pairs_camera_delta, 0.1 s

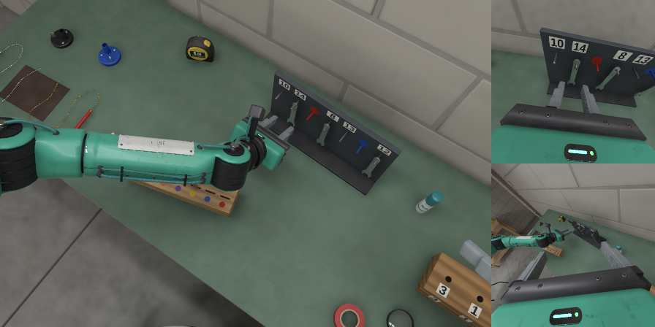R 330 103 548, -39 -53 75, 91 -10 40, 110. L 77 -81 947, 51 -42 75, 79 57 -22, 34. Camera 971, 0 -37 -93

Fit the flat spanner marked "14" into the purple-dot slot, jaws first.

R: position x=+0 y=+0 z=+0 rotation rx=+0.0 ry=+0.1 rz=+0.0 | L: position x=+0 y=+0 z=+2 rotation rx=+0.1 ry=+0.1 rz=+0.0
